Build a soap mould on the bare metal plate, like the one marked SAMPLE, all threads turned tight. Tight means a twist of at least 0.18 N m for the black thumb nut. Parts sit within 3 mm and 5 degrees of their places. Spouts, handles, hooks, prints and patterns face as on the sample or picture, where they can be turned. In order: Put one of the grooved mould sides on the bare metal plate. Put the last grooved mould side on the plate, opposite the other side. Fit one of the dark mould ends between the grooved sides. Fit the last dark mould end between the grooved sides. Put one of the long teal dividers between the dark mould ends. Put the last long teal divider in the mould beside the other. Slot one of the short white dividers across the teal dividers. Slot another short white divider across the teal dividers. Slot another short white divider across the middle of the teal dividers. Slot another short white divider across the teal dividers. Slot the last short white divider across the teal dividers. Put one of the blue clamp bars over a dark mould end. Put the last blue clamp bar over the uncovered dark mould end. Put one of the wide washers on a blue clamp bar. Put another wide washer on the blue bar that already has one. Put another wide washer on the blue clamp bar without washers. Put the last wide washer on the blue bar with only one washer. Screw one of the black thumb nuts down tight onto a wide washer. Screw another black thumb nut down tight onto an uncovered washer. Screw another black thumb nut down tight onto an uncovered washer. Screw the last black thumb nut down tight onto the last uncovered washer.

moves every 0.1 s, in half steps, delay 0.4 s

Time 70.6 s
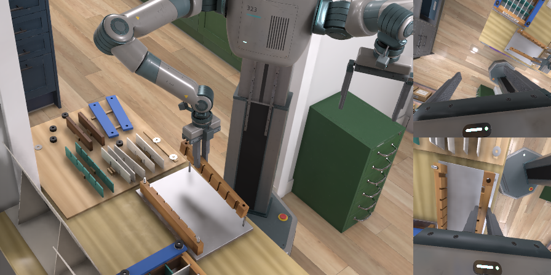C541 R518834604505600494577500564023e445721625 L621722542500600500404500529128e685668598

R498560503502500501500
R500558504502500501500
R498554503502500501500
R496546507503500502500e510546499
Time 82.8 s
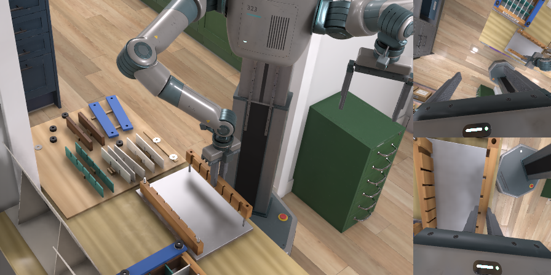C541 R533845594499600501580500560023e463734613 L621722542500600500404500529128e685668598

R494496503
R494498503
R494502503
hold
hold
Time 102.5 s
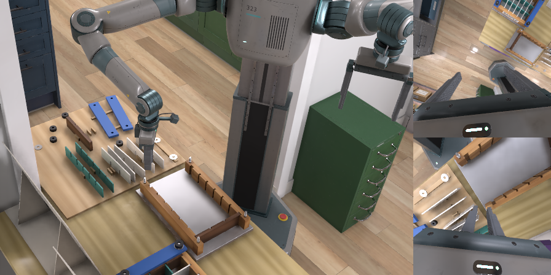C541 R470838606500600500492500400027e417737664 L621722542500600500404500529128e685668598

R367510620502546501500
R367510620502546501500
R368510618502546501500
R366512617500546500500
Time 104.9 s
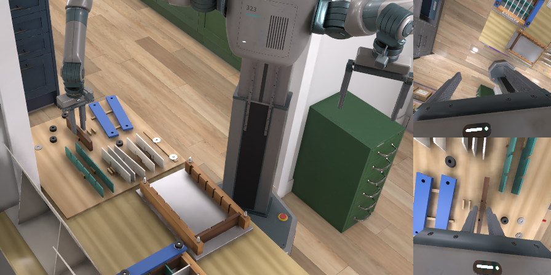C541 R401855666500600500422500438027e409730727 L621722542500600500404500529128e684668598

R502498501500500500473
hold
hold
R502498501
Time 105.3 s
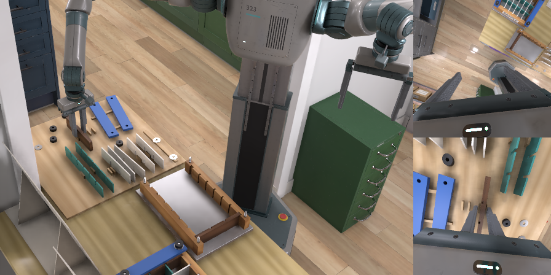C541 R401859666500600500422500438027e409731726 L621722542500600500404500529128e684668598

hold
hold
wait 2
R504496500
hold
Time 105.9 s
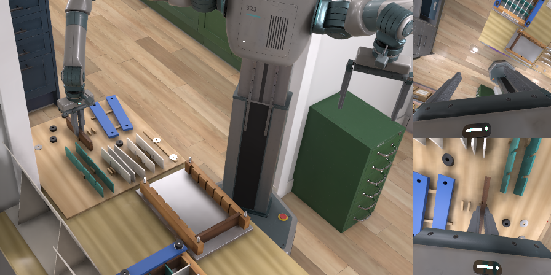C541 R401859666500600500422500438011e409731726 L621722542500600500404500529128e684668598

hold
R504496500
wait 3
R503480502
R503458502
R504418500
R511388497500504500500
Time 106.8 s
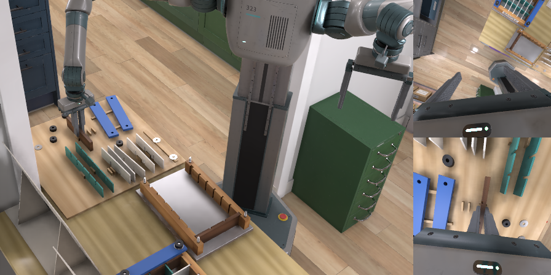C541 R402859666500600500422500438011e409731726 L621722542500600500404500529128e684668598

R545378473499524502500
R584392449500546500500
R619420425500564500500
R639448409501572498500
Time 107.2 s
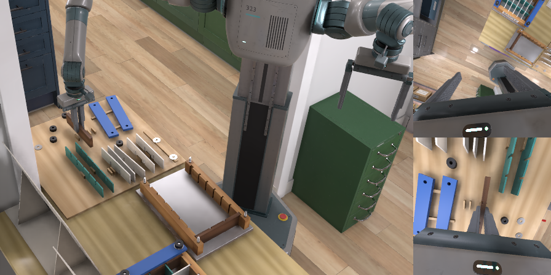C541 R402852666500600500422500438011e410729729 L620722542500600500404500529128e684668598

R650470403501574498500e481518397
R654480404501576498500e482520374
R654486404500576500500e487522357
R654490404500576500500e494528345
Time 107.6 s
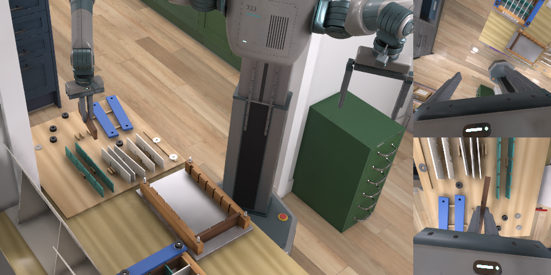C541 R412837660500600500411499454011e410726733 L621721543500600500404500529128e684668598

R656494405500576500500e504534336
R657498403498576499500e517536325
R658504401498576499500
R657510403498576499500
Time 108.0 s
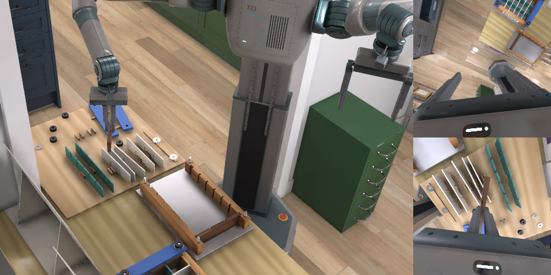C541 R435833644500600500400500493011e408729716 L621722542500600500404500529128e684668597

R654514404500576500500
R652520407498574499500
R638532415498570499500e575560352
R617544428498560499500
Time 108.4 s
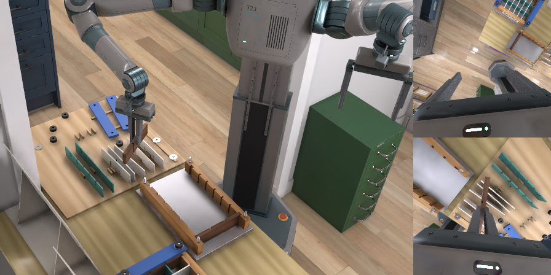C541 R463833626499600500408499538011e409735689 L621722542500600500404500529128e684668598

R581548452498542499500
R545544473
R519530490
hold
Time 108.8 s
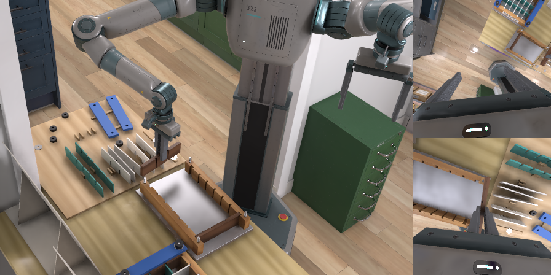C541 R486837611499600501430499571011e419744662 L621722542500600500404500529128e685668598

hold
hold
hold
R501498503
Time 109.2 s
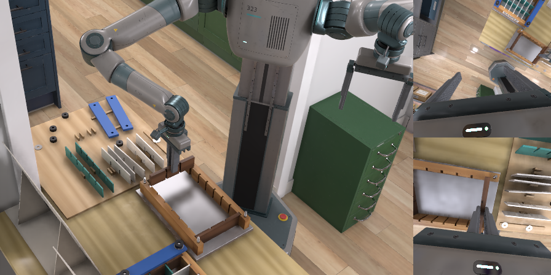C541 R494844606500600500440500580011e426751652 L621722542500600500404500529128e685668598

hold
R500498504
hold
R498498503
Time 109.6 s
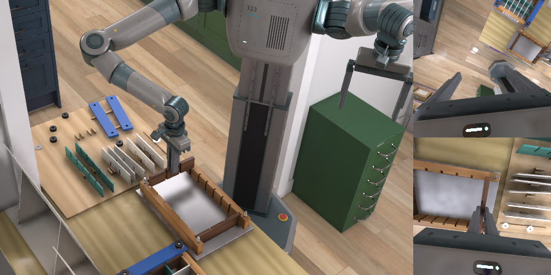C541 R494844606500600500440500580011e427752652 L621722542500600500404500529128e685668598

R498498503
hold
hold
hold
R498494503
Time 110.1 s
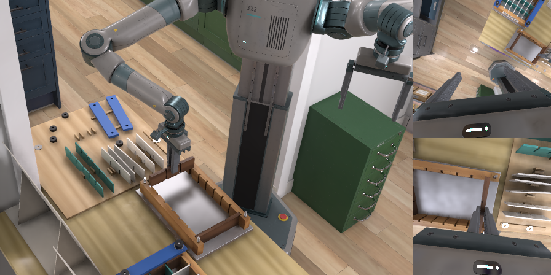C541 R494844606500600500440500580011e427752652 L621722542500600500404500529128e685668598

R496492502
R496490502
hold
hold
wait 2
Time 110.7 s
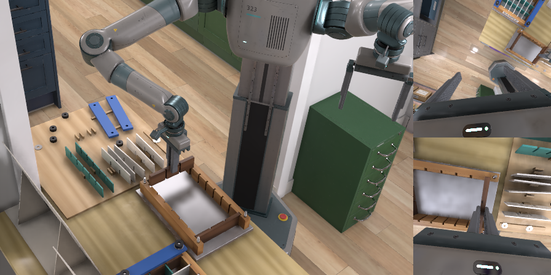C541 R493844606500600500440500580011e426752652 L621722542500600500404500529128e685668598

R501500503502500501500
R500502504
R500504504
R501506503498500499500
R501508503
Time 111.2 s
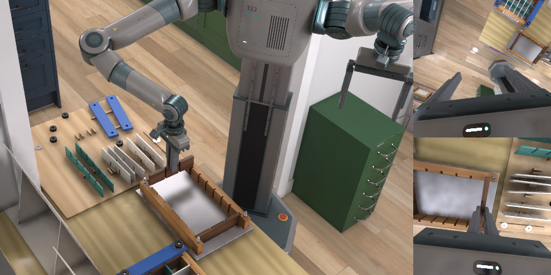C541 R493843606500600500440500580011e426751652 L621722542500600500404500529128e685668598

R499508502
R499508502
R499506502
R501504503
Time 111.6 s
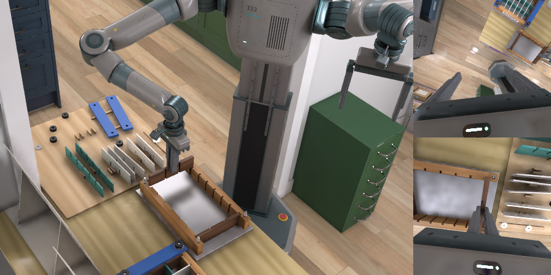C541 R493844606500600501440499580011e426752652 L621722542500600500404500529128e685668598

hold
hold
hold
R501510503
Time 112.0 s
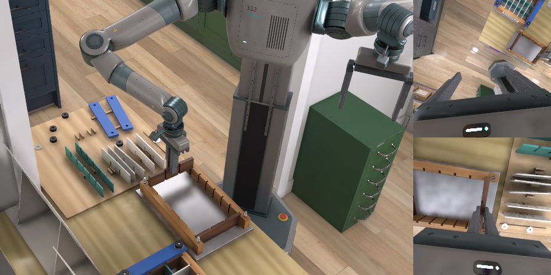C541 R493846606500600500440500580011e426752653 L621722542500600500404500529128e685668598

R499522502
R499534502
R499540502
R501542503
R501538503e509516496
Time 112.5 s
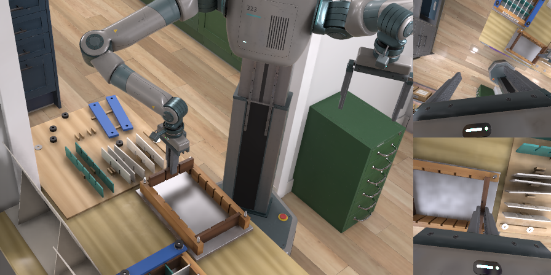C541 R493846606500600500440500580011e426753653 L621722542500600500404500529128e685668598

R501530503
R502520501
R501512503
hold
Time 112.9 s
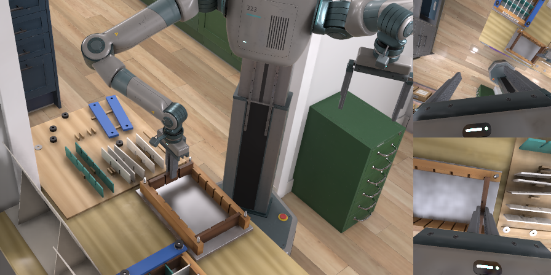C541 R493852606500600500440500580011e428756653 L621722542500600500404500529128e685668598

hold
R499502502500500500513
hold
R499500502
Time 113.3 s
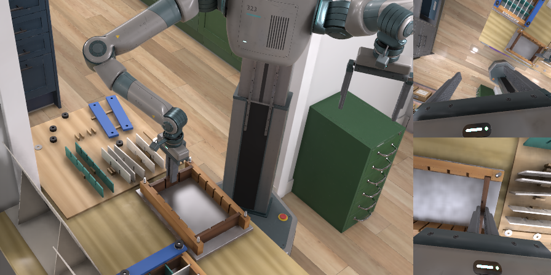C541 R493857606500600500440500580011e429758652 L621722542500600500404500529128e685668598

hold
R501494503
R501480503
R498460503
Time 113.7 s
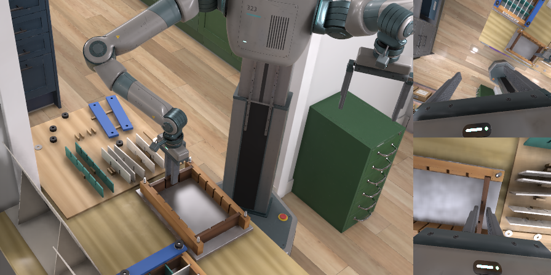C541 R493857606500600500440500580024e429758652 L621722542500600500404500529128e685668598

R484432504500498500500
R465416510501490498494
R429422515500466500500
R399440523500440500500e445428565
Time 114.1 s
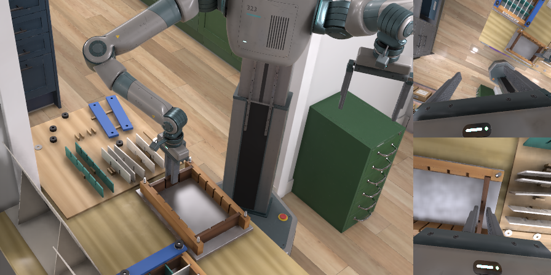C541 R493856606500600500440500580024e429758652 L621722542500600500404500529128e685668598

R377462529500420500500
R368476530500410500500
R363486530500408500500
R363492530500406500500
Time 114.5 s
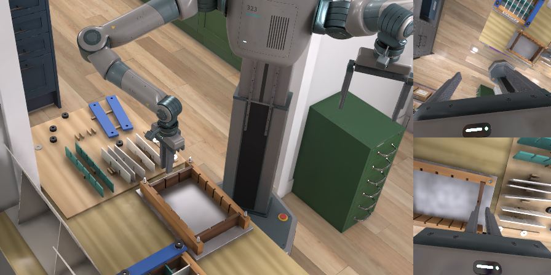C541 R486844607500600500433500574018e424751656 L621722542500600500404500529128e685668598

R363498530500406500500
R363502530502406501500e476466571
R363508530502406501500
R363512530499404502500
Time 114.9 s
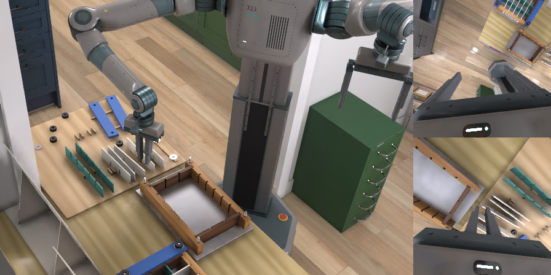C541 R466840612500600500406501535018e415741670 L621722542500600500404500529128e685668598

R366520529499406502500
R374528527499410502500
R402536522499432502500
R434540515499456502500
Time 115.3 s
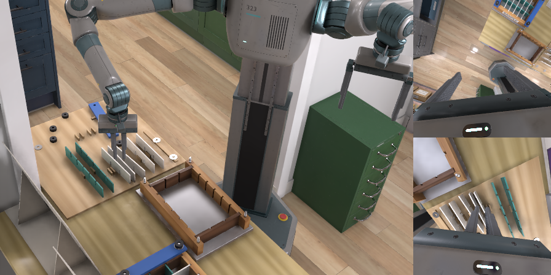C541 R444841616501600501401501484018e410736683 L621722542500600500404500529128e685668598

R467530509
hold
R496504502
hold
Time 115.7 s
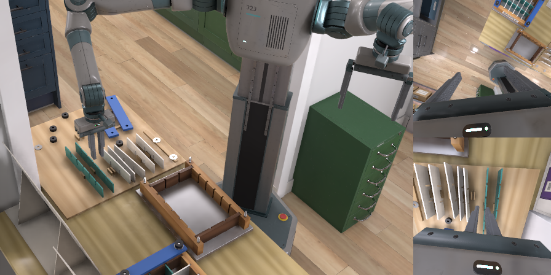C541 R426845620500600501416501446018e409735691 L621722542500600500404500529128e685668598

R501498503
hold
hold
hold
R503498499
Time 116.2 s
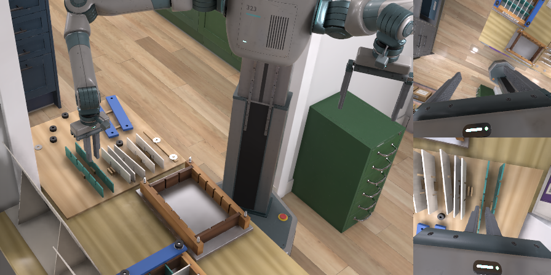C541 R422849621500600500422500438018e409736692 L621722542500600500404500529128e685668598

hold
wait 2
R503498502
hold
hold
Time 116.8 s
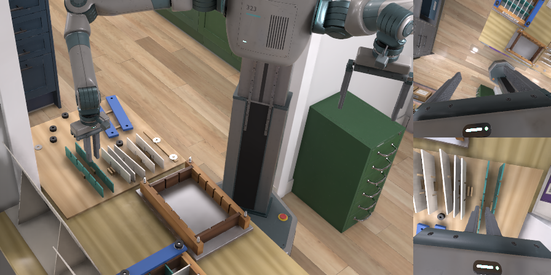C541 R422849621500600500421500438018e409736692 L621722542500600500404500529128e685668598

R502510501
R502524501
R502540501e506514473
R502548501
R502544501500500500500
R502534501
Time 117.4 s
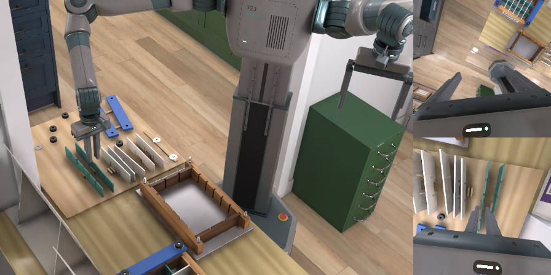C541 R422850621500600500421500438018e409736692 L621722542500600500404500529128e685668598

R501520503
hold
R501502503
hold
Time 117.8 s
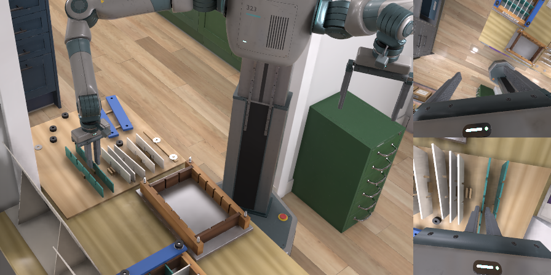C541 R422857620500600500421500438018e410739688 L621722542500600500404500529128e685668598

R502498501500500500482
hold
hold
hold
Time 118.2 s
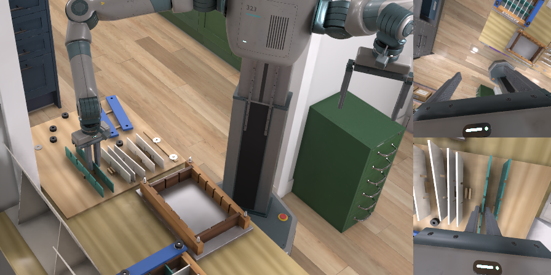C541 R422859621500600500422500438018e410740687 L621722542500600500404500529128e685668598

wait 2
R502482501
R502460501
R502422501
R510394499
R545384486
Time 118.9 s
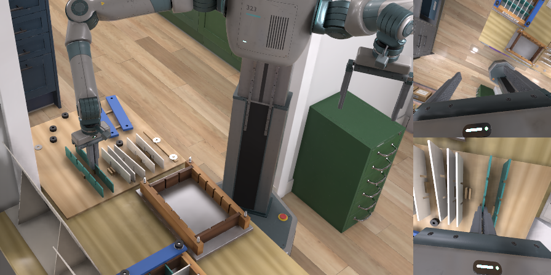C541 R422859621500600500422500438003e410740687 L621722542500600500404500529128e685668598

R585392472e499466481
R624418456e508480442
R646444445e517492410
R659468439501502498500e526506390
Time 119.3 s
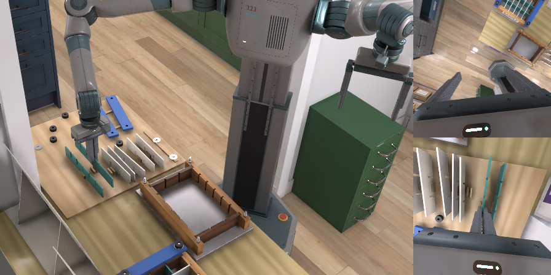C541 R422850620500600500421500438003e409736691 L621722542500600500404500529128e685668598

R664480439e535512377
R665486440e545514369
R667490441e556518362
R667494441e566522360
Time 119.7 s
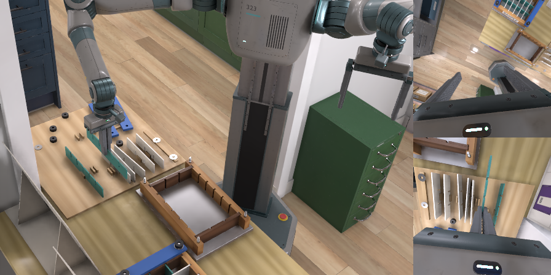C541 R438836614500600500421500438003e409732686 L621722542500600500404500529128e685668598

R667498441500502500500e576524359
R665504440e585528362
R665510440e599532363
R664516439e606534371
